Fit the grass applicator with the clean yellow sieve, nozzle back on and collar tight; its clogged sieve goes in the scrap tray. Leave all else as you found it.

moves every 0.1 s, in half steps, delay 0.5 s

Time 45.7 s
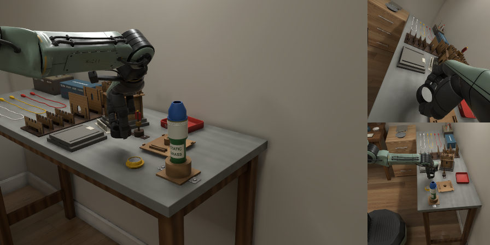C520 R456587468499600499462500592049t519521648i531589650m508589650r487551567e416510381

hold
hold
Rt501516497i499492498m500492498
Rt499500500i500499500m500499500
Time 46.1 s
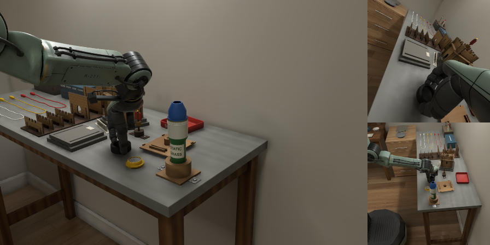C520 R456596468499600500463500593049t519521648i531589650m508589650r487551567e418509383

Rt500499500i500501500m500501500
hold
Rt501500500i500501500m500501500
Ri500501500m500501500
Rt500496500i500505500m500505500r500500501
Rt500493500i500508500m500509500r500498506
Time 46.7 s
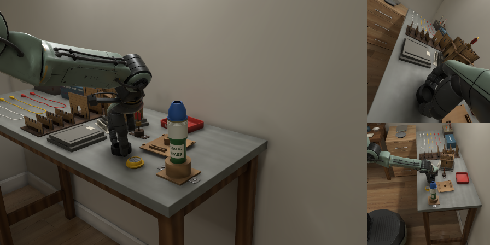C520 R456596468500600500463500593051t519519649i531590650m508590650r487551567e418509383

Rt500493500i500508500r500499506
Rt501496500r500499506
Rm500501500r500499506
Rt500501500r500499506
R500494500r500499504
R500482500
